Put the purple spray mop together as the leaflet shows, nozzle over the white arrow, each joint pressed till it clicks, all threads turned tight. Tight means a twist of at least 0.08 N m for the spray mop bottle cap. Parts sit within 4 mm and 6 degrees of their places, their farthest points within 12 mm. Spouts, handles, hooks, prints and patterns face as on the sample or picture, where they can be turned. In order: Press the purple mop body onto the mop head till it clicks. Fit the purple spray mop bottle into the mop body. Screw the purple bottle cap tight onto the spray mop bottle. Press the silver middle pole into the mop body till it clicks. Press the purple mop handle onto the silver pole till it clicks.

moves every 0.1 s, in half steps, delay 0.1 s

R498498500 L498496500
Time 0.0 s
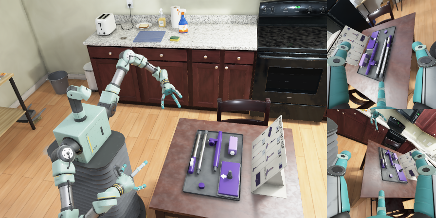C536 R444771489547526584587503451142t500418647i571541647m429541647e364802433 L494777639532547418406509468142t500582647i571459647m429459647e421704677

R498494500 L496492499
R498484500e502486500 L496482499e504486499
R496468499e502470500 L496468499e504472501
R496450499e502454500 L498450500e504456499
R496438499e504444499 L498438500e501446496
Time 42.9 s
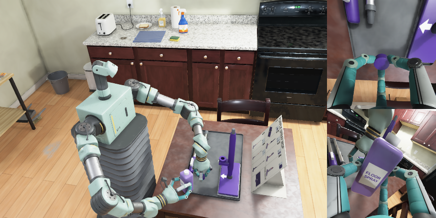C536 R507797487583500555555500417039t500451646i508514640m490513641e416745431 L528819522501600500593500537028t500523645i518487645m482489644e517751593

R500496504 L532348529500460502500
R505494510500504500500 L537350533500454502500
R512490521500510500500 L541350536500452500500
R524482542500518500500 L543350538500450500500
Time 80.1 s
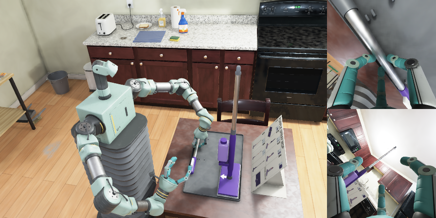C536 R497759490553438558536455418096t500444646i548528646m452528647e419747433 L528843606474596506593527475025t500523647i515489646m484489646e507753654

Lt500457467i458526452m541526452
Lt500458467i469525464m532525464
L498494500t500458468i470526464m532526463
L498488498
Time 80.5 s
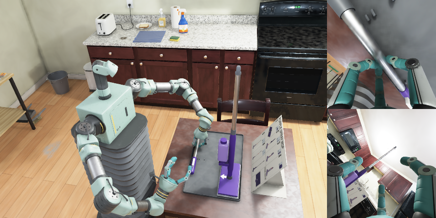C536 R497759490553438558536455418096t500444646i548528646m452528647e419747433 L528843606474596506593527475014t500520645i504488640m494488640e507753653

L500474496498498498500t500459469
L503456494494494495500i470527463
L507430489491490493500m532527462
L512406481485486489500
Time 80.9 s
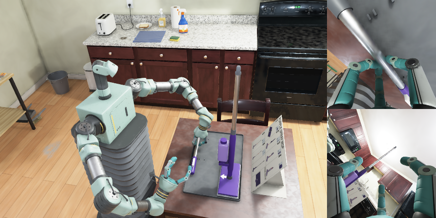C536 R497759490553438558536455418096t500444646i548528646m452528647e419747433 L528837605475597503594525477014t500520645i504488640m494488641e506750656

L515382471481482486500
L517366465477480484500
L518354459476476482500
L518348459474476482500
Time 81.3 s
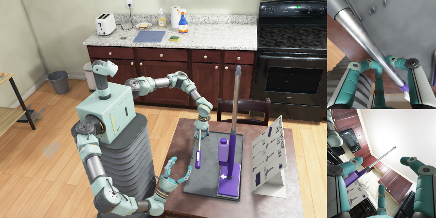C536 R497759490553438558536455418096t500444646i548528646m452528647e419747433 L532816599485598489598513486014t500520645i504488640m494488641e504742664

L518346459472474481500
L518346461472476481500
L516346461472474481500
L513346465472474481500
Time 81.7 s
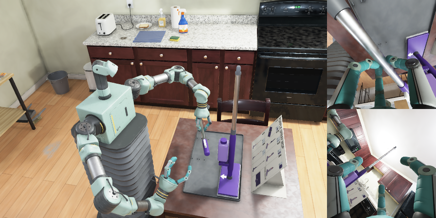C536 R497759490553438558536455418096t500444646i548528646m452528647e419747433 L536791592499596473600501500014t500520645i504488640m494488641e501734669

L513346467472474479500
L511346469472474479500
L511346469474476480500
L509344471472476479500e504466496
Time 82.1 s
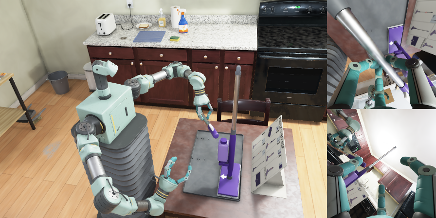C536 R497759490553438558536455418096t500444646i548528646m452528647e419747433 L539765586516590459598490516014t500520645i504488640m494488641e499728672

L506344472472474479500e507464495
L504344472472474479500e507460491
L502344474472474479500e513464485
L502344476472474479500
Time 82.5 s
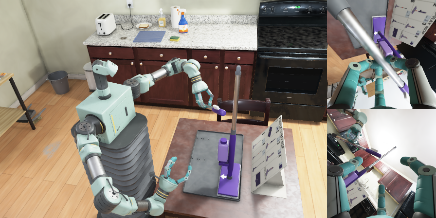C536 R497759490553438558536455418096t500444646i548528646m452528647e419747433 L541738581533579449593482533014t500520645i504488640m494488641e500722671

L500344476472474479500
L500344476472474479500
L503346470472474479500
L507348465472474479500
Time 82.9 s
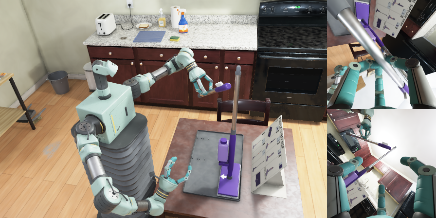C536 R497759490553438558536455418096t500444646i548528646m452528647e419747433 L542712577550566444584479550014t500520645i504488640m494488641e504715665

L512352455472474479500
L517354447472476479500
L521358440474476480500
L524360436474476480500
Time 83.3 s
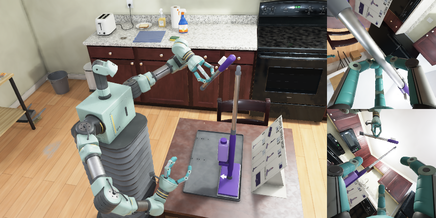C536 R497759490553438558536455418096t500444646i548528646m452528647e419747433 L546687569565550443573479565014t500520645i504488640m494488641e510704654

L524360434474476480500
L522360432474476480500
L522360430474474480500e500414414
L520360430474474480500e483402424
